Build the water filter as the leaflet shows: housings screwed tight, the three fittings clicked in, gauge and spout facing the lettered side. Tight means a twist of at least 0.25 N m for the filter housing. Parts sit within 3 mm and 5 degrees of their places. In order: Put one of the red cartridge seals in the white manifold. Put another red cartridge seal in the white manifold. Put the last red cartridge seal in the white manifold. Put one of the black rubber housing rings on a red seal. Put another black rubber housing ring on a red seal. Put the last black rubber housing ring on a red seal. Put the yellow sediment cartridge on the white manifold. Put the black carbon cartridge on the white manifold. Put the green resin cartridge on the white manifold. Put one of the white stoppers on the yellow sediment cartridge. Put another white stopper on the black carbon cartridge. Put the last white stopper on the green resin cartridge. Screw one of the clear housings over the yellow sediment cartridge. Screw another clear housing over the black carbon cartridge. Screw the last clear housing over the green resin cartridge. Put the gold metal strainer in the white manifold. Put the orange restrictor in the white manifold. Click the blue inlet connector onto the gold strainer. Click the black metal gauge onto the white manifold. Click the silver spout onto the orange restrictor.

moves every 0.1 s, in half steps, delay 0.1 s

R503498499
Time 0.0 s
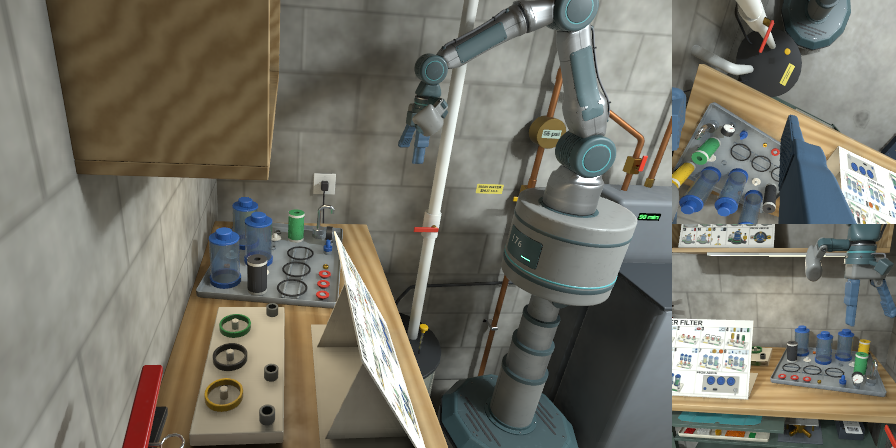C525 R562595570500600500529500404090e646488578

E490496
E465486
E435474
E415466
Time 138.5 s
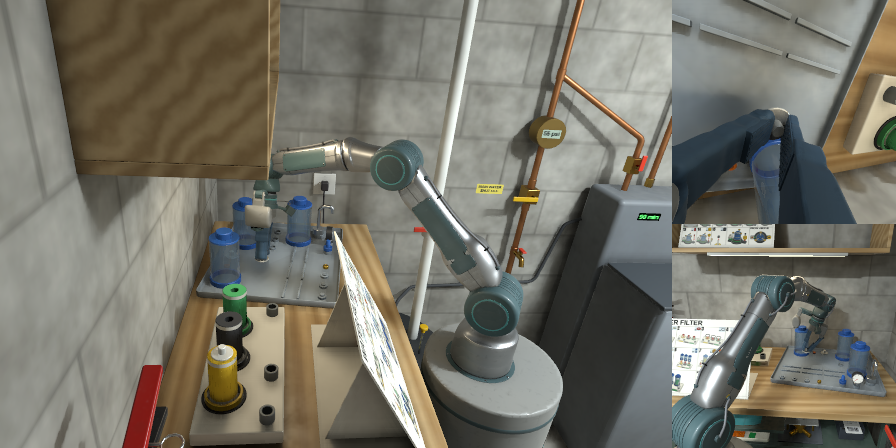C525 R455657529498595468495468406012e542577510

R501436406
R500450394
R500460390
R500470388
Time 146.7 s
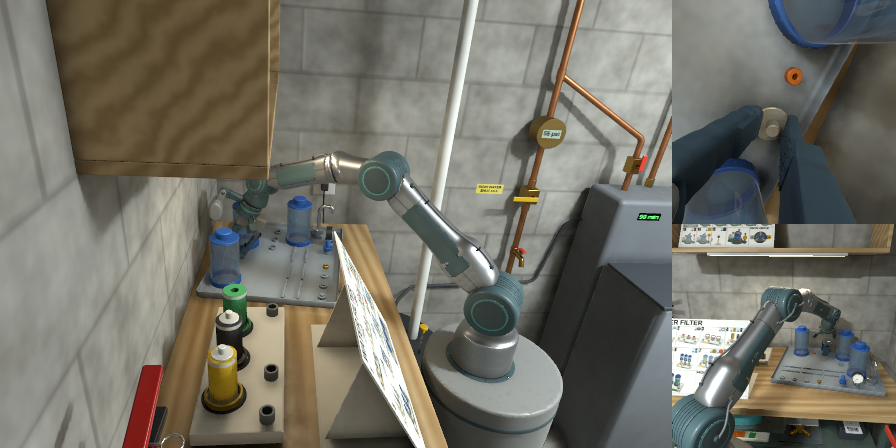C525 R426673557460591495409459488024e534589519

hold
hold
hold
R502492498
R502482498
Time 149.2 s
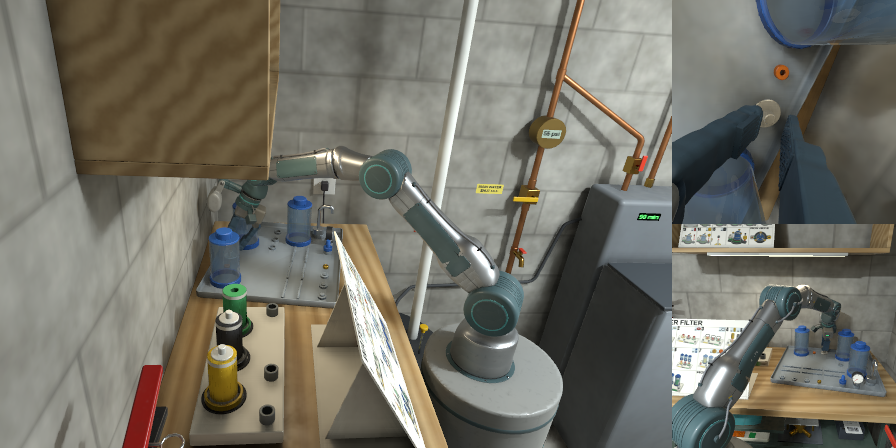C525 R425665556460591495409459488024e534587518

hold
hold
R500510500
R498524500
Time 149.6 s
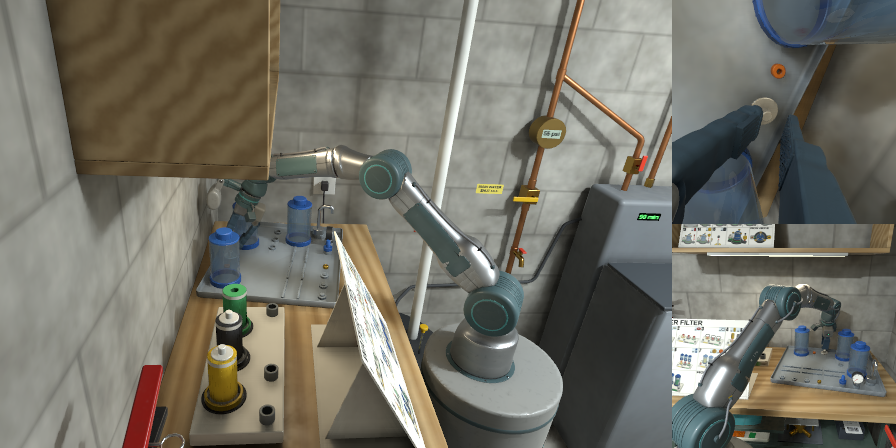C525 R425665556460591495409459488024e534588518

R500532500
R502530500
R504524501
R504518499
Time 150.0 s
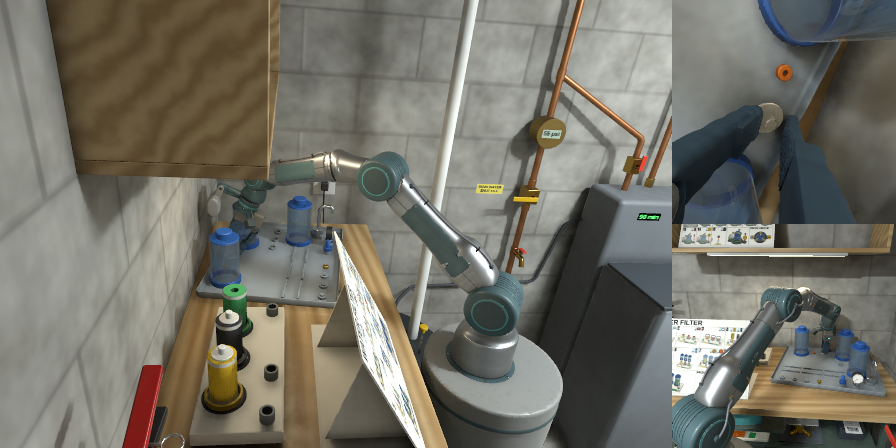C525 R424672557460591495409459488024e533590519

hold
hold
hold
R502498500500500500490
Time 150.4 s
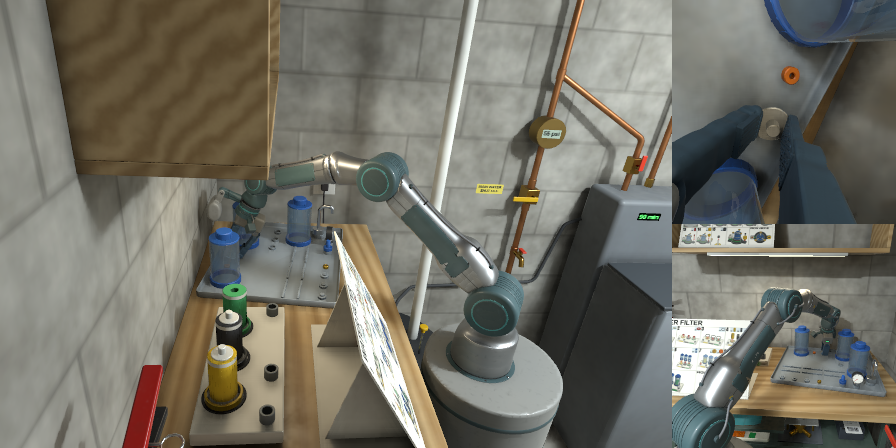C525 R425673557460591495409459488024e533590519

hold
hold
hold
hold
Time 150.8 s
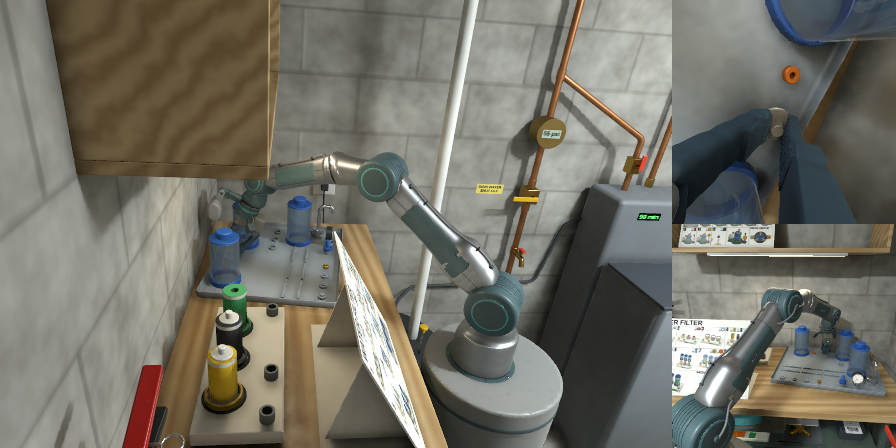C525 R425674557460591495409460488014e533590519

hold
R502490498
R502482498
R502472498
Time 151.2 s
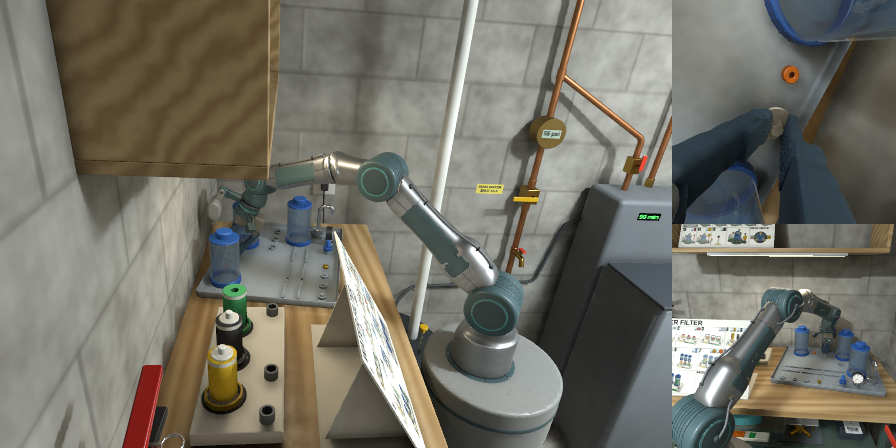C525 R425672557460591495409459488014e533589519

R502466498
R500470498
hold
hold
